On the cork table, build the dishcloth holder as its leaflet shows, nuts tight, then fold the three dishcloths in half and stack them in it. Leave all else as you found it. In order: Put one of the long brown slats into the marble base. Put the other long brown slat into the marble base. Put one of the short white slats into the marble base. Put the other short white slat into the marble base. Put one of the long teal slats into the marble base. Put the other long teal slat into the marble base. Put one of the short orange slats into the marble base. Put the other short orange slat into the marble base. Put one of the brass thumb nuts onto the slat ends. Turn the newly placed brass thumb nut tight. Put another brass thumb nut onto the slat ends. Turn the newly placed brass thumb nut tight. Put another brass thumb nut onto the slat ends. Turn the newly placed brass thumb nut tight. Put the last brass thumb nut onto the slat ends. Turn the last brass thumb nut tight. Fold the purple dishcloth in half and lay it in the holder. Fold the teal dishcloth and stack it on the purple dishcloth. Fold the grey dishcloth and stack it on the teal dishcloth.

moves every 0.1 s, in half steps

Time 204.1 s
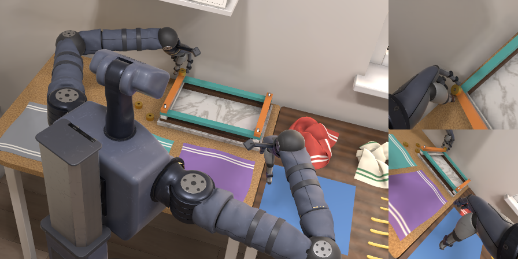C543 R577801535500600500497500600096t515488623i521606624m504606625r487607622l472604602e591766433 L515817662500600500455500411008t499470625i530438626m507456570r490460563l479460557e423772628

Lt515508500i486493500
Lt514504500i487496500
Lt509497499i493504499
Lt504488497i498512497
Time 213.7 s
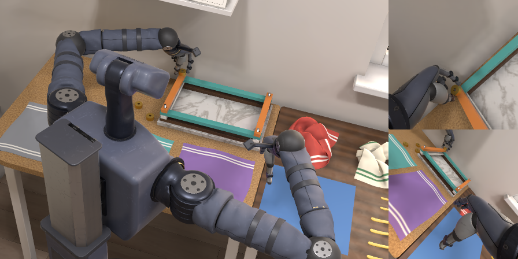C543 R577801535500600500497500600096t515488623i521606624m504606625r487607622l472604602e591766433 L515817662500600500455500411005t498468624i531439626m507456570r490460563l479460557e423772628

Lt509508500i491493500
Lt514508500i486493500
Lt514504500i487496500
Lt509498499i493503499
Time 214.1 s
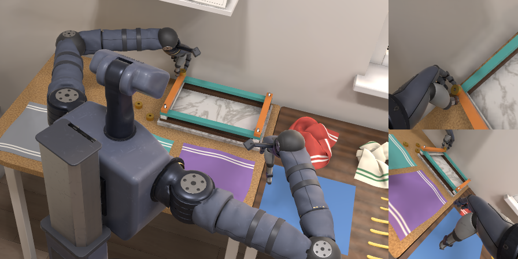C543 R577801535500600500497500600096t515488623i521606624m504606625r487607622l472604602e591766433 L515817662500600500455500411016t509475625i517432626m507456570r490460563l479460557e423772628

Lt507488498i498513498
Lt506482496i501518496
Lt502482496i502518495
L502500497i503517495
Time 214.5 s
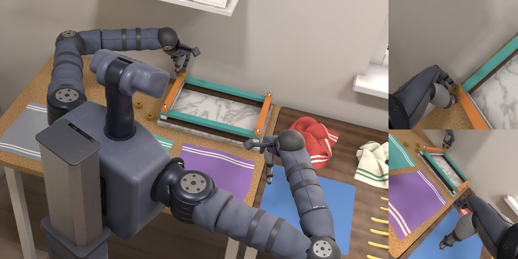C543 R577801535500600500497500600096t515488623i521606624m504606625r487607622l472604602e591766433 L514817662500600500455500411009t510470624i515437626m507456570r490460563l479460557e423772628

Lt501485497i504517495
Lt501484496
Lt501483496i505517494
Lt502483496i504518494
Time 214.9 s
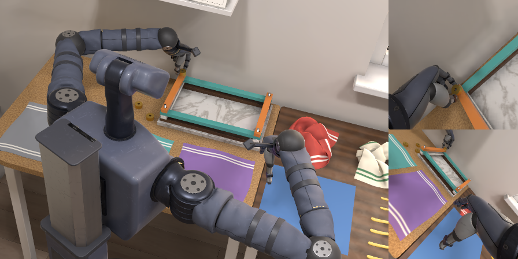C543 R577801535500600500497500600096t515488623i521606624m504606625r487607622l472604602e591766433 L514817662500600500455501411006t506468624i521437626m507456570r490460563l479460557e423772628

Lt503482497i503519494
Lt504483498
Lt505484498i497519494
Lt498502501i502503500
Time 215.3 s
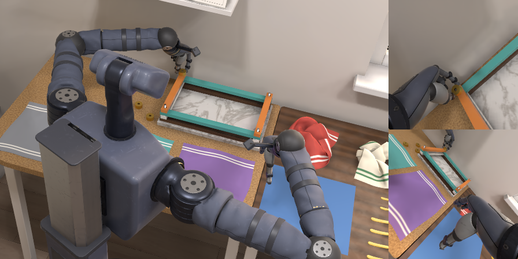C543 R577801535500600500497500600096t515488623i521606624m504606625r487607622l472604602e591766433 L514817662500600501455501411000t501462623i527440626m507456570r490460563l479460557e423772628

Lt497505501i504501500
Lt497506501i505500499
Lt500507501i500497499
Lt506508500i494494499
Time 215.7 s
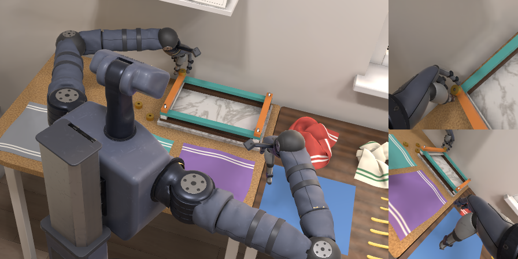C543 R577801535500600500497500600096t515488623i521606624m504606625r487607622l472604602e591766433 L515817662500600500455500411007t499469625i531438626m507456570r490460563l479460557e423772628

Lt513508500i488492500
Lt515507500i486494500
Lt511501500i490500500
Lt507492499i496509499
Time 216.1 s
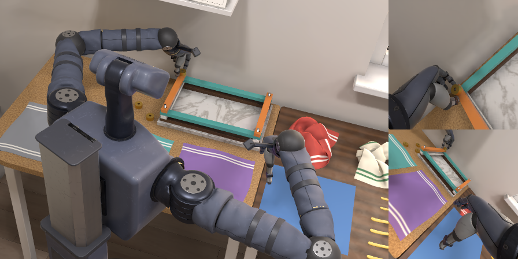C543 R577801535500600500497500600096t515488623i521606624m504606625r487607622l472604602e591766433 L514817662500600500455500411016t510475625i516433626m507456570r490460563l479460557e423772628

Lt506483497i500517497
Lt506480496i502518496
Lt502483496i503517495
Lt502485496i504517495
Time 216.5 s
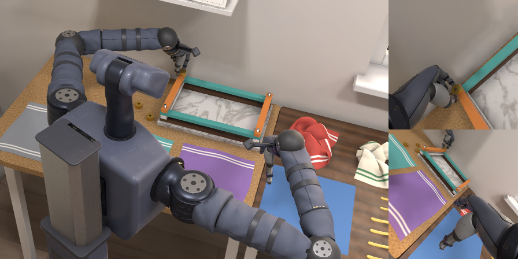C543 R577801535500600500497500600096t515488623i521606624m504606625r487607622l472604602e591766433 L514817662500600500455500411008t510469624i516437626m507456570r490460563l479460557e423772628

hold
Lt501484496i503517494
Lt502483497i503518494
Lt502482497i503518494
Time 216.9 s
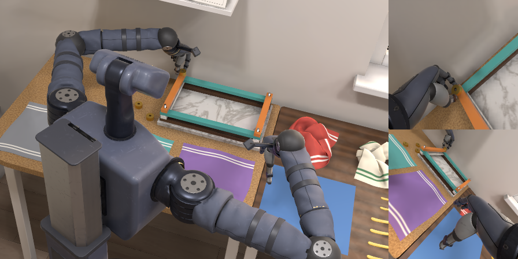C543 R577801535500600500497500600096t515488623i521606624m504606625r487607622l472604602e591766433 L514817662500600500455501411005t505467624i521438626m507456570r490460563l479460557e423772628

Li502518494
Lt505483497i500519494
Lt506485498
Lt497504501i504502500
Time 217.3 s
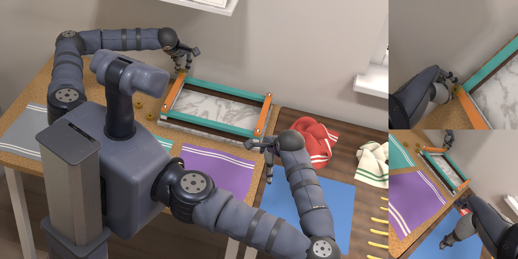C543 R577801535500600500497500600096t515488623i521606624m504606625r487607622l472604602e591766433 L514817662500600501455501411000t501461623i529440626m507456570r490460563l479460557e423772628

Lt496507501i504499499
Lt498508501i502498499
Lt504509501i497495500
Lt511509500i490493500
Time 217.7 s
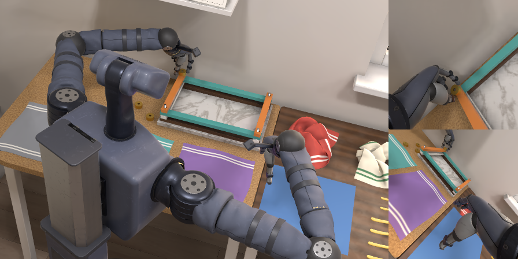C543 R577801535500600500497500600096t515488623i521606624m504606625r487607622l472604602e591766433 L515817662500600500455500411009t500470625i529437626m507456570r490460563l479460557e423772628

Lt515508500i486493500
Lt512503500i488497500
L500500500t507495499i493505499
Lt506486498i499514498
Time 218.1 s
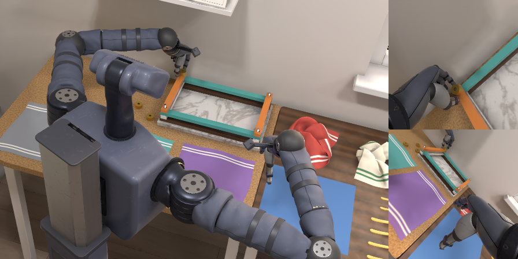C543 R577801535500600500497500600096t515488623i521606624m504606625r487607622l472604602e591766433 L514817662500600500455500411015t510475624i515434626m507456570r490460563l479460557e423772628

Lt506481496i502519496
Lt502482496i503518495
hold
Li503517494
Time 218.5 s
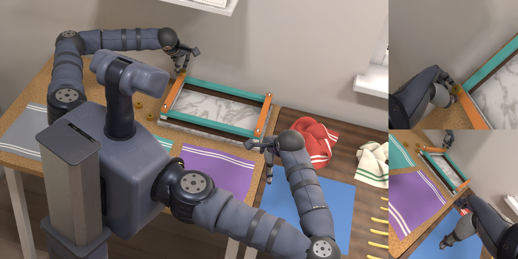C543 R577801535500600500497500600096t515488623i521606624m504606625r487607622l472604602e591766433 L514817662500600500455500411008t509470624i516437626m507456570r490460563l479460557e423772628

Lt502484496i504517494
Lt501483496
Lt502482497i504518495
Lt503482497
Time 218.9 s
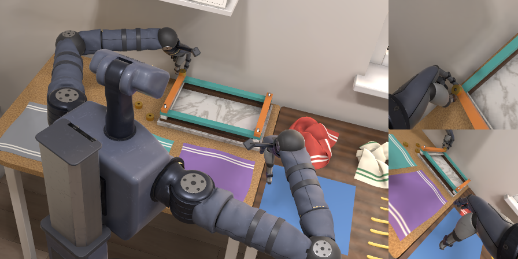C543 R577801535500600500497500600096t515488623i521606624m504606625r487607622l472604602e591766433 L514817662500600501455501411004t504466624i523438626m507456570r490460563l479460557e423772628

Lt504483498i500519495
Lt506484498
Lt498502501i503503499
Lt496507501i505500499
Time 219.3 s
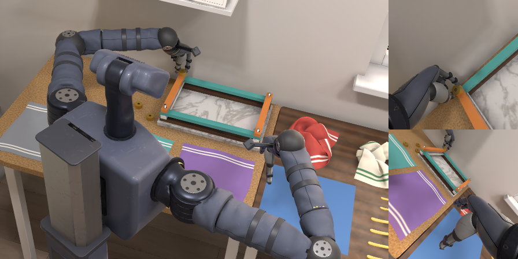C543 R577801535500600500497500600096t515488623i521606624m504606625r487607622l472604602e591766433 L514817662500600501455501411000t500461624i528440627m507456570r490460563l479460557e423772628

Lt497508501
Lt502509501i500497500
Lt508509500i493494500
Lt514508500i487493500
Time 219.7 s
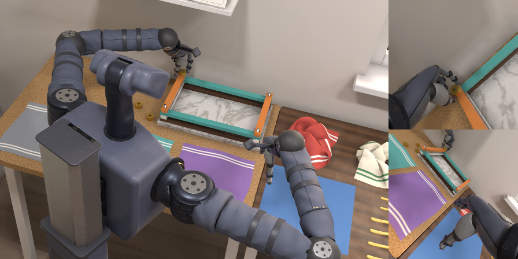C543 R577801535500600500497500600096t515488623i521606624m504606625r487607622l472604602e591766433 L515817662500600500455500411011t503472625i527436626m507456570r490460563l479460557e423772628

Lt514506500i486494500
Lt509499499i491501499
Lt507490498i497511497
Lt506482497i501518496
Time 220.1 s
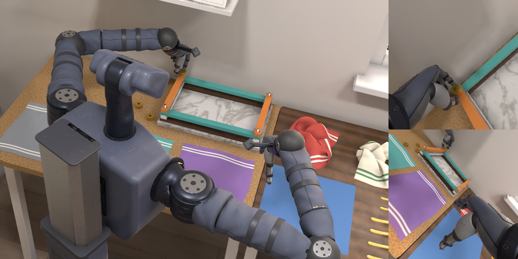C543 R577801535500600500497500600096t515488623i521606624m504606625r487607622l472604602e591766433 L514817662500600500455500411013t510474624i515435625m507456570r490460563l479460557e423772628

Lt502481496i502518495
Li503517496
Li504516495
Lt502485497i504517495
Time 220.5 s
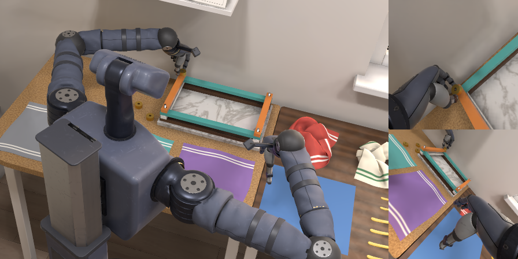C543 R577801535500600500497500600096t515488623i521606624m504606625r487607622l472604602e591766433 L514817662500600500455500411008t509469624i517437626m507456570r490460563l479460557e423772628

Lt502484496i504517494
Lt502483497i503518494
Lt503483497i503518494
Lt504483498i501519495
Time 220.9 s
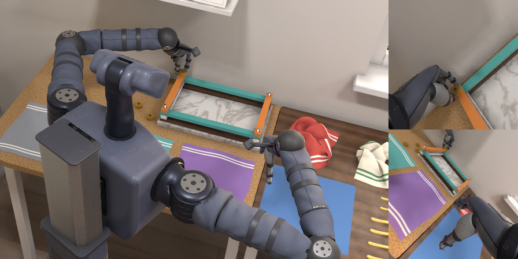C543 R577801535500600500497500600096t515488623i521606624m504606625r487607622l472604602e591766433 L514817662500600500455501411003t504465624i525438626m507456570r490460563l479460557e423772628

Lt505484498
Lt498501501i503504500
Lt497504501i503501499
Lt496506501i504500499
